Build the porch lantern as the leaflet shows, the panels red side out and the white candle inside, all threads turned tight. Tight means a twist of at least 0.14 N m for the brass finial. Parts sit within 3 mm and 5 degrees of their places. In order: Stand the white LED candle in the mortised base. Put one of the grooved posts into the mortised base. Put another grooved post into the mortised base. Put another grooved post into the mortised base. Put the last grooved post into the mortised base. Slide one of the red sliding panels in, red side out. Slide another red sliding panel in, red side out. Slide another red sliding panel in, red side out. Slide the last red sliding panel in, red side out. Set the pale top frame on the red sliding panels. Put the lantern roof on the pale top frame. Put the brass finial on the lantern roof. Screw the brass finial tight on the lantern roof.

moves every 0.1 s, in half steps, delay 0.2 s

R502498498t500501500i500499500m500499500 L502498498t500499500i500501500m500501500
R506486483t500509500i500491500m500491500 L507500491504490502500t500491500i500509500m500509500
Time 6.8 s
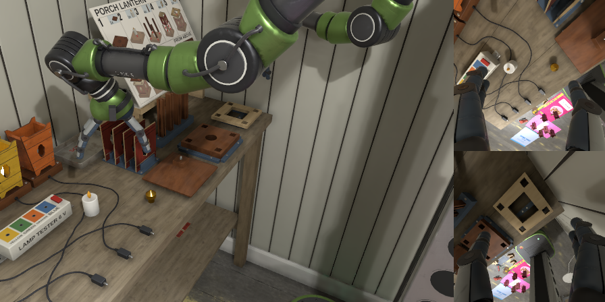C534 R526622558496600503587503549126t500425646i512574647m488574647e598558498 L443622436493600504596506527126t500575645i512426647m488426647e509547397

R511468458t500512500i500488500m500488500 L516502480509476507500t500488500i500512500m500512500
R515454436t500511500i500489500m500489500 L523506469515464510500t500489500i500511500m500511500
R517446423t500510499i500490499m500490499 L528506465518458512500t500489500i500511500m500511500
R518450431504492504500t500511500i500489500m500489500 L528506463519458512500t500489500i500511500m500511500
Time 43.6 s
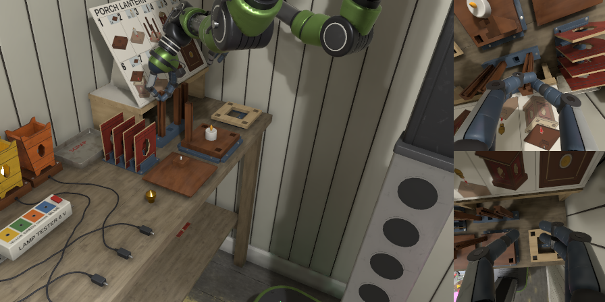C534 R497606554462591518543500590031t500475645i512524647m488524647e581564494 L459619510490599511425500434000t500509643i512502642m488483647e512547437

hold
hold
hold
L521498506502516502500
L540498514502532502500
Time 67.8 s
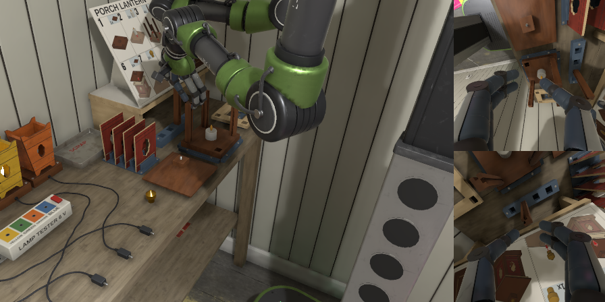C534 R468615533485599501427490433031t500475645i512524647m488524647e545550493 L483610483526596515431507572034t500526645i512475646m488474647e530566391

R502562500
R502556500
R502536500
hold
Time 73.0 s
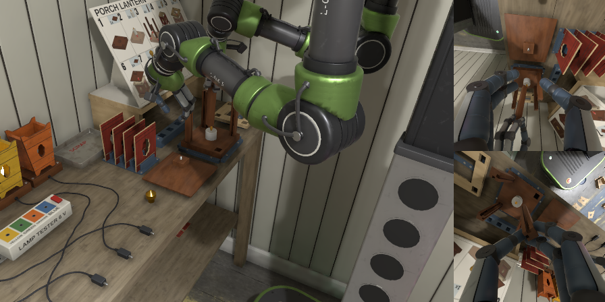C534 R497606496494600503528505404001t500488644i512514647m488499643e592566476 L475610464515594531410500543034t500526645i512475646m488474647e541566377

R525544459504458498500
R522546465504462498500
R517544472504466496500
R514538478504470498500
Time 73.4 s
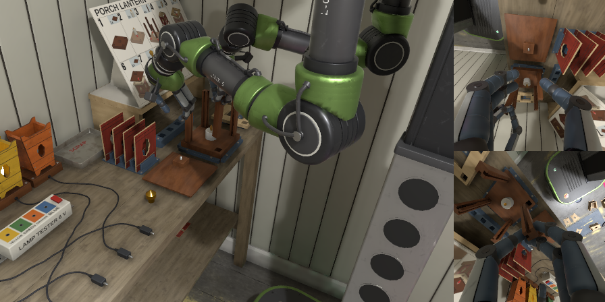C534 R502613488496600506552507415001t500488644i512514647m488499643e600566476 L475610464515594531410500543034t500526645i512475646m488474647e541566377

R508526485502480498500
R505512491500490500500
Ri500477489
hold
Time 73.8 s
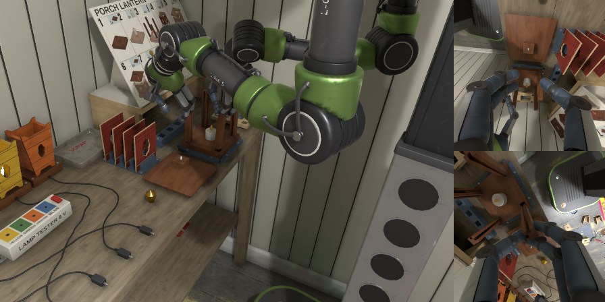C534 R504619485496600507565507424001t500488644i512514647m488499643e603566477 L475610465515594531410500543034t500526645i512475646m488474647e541566377

R502498500
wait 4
R503504512502500502500
R505510522
R504512520502498502500
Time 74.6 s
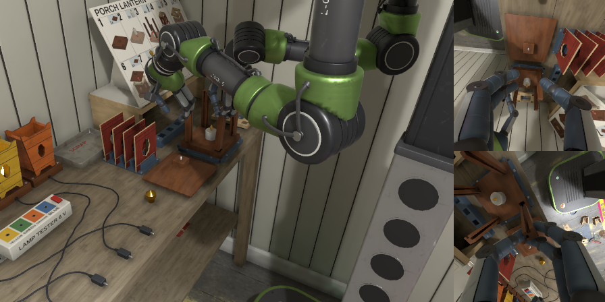C534 R504619485496600506565507425001t500488644i512514647m488499643e604566477 L475610464515594531410500543034t500526645i512475646m488474647e541566377

R505510509
R504506498
R505504491
R507502487
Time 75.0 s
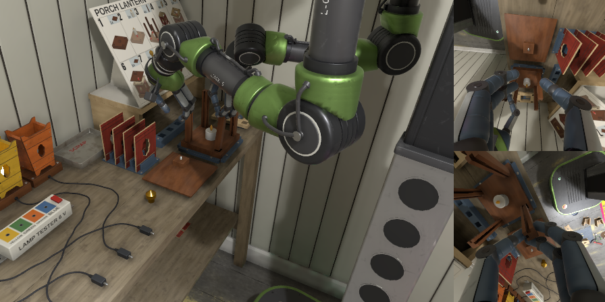C534 R504621488495600507566509425001t500488644i512514647m488499643e605566477 L475610464515594531410500543034t500526645i512475646m488474647e541566377

R507500487498500500500
R502500500492500497500
R496500515483500494500
R491500527479500492500
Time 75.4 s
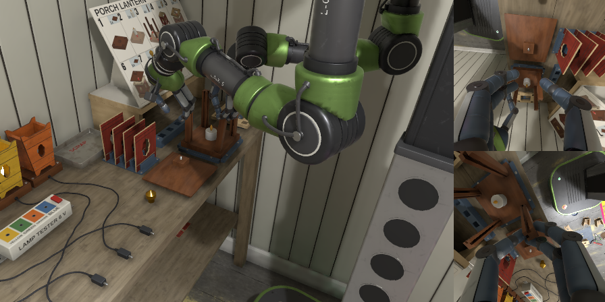C534 R505622486495600507566508425001t500488644i512514647m488499643e605566477 L475610464515594531410500543034t500526645i512475646m488474647e541566377

R490500531477500493500
R490500531477500493500t500514494i500476488m500498499
R490500531479500492500
R493506525485500494500
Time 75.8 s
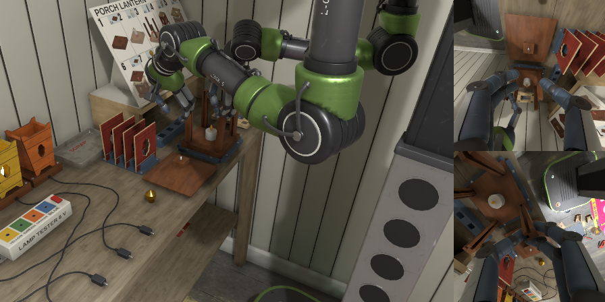C534 R504622490500600495566496425001t500488644i512514647m488499643e601566476 L475610465515594531410500543034t500526645i512475646m488474647e541566377

R496512517
R499518506
R502522502
R502516500
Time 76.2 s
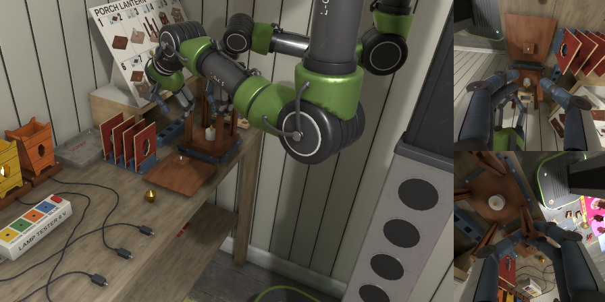C534 R502624494503599486566488426001t500488644i512514647m488499643e598567476 L475610465515594531410500543034t500526645i512475646m488474647e541566377

hold
hold
hold
Rt500507498i500487495m500499500 L466510518494502499500t500495500i500504500m500506500
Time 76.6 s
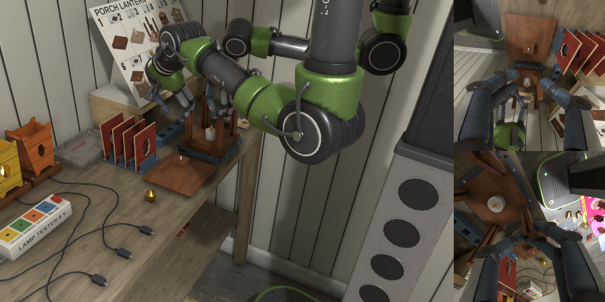C534 R502626494503599486566488426001t500488644i512514647m488499643e598566476 L475610464515594531410500543034t500526645i512475646m488474647e541566377

R502498500t500499500i500499500m500499500 L430520536488502497500
Rt500499500i500501500m500502500 L401528552485502496500t500495500i500504500m500506500
Rt500498500i500503500m500503500 L394530557483502494500t500495500i500504500m500506499
Rt500497499i500503499m500505500 L394530557483502496500i500504500m500504500
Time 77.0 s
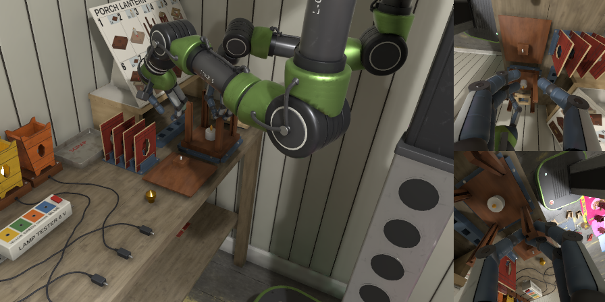C534 R502626494503599487566488426004t500486644i512515647m488499643e598567476 L466613469516595526410503544025t500521645i512479646m488480647e533567386

R502496498t500491500i500507499m500515501 L396528554483502496500i500504500m500503500
R504482498t500488501i500510500m500522503 L398528554484502498500t500496499m500503500
R504464500t500492501i500507500m500519503 L398528554483502496500t500499500m500501500
R506444515500506502500i500503500m500512502 L399526552484502498500
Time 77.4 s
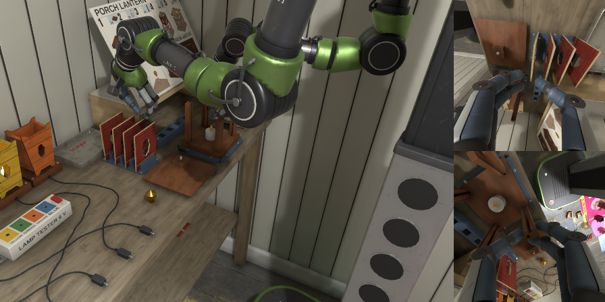C534 R502625494503599486566488426022t500478644i512522646m488512644e598567476 L447618479520597516411511545016t500517645i512483646m488484647e515563403

R510430535501512506500m500506501 L405524549486502498500
R518430564499522510500 L420522541488502497500t500501500
R524438590500530514500 L437516533490502499500
R530446605500536516500 L464510520
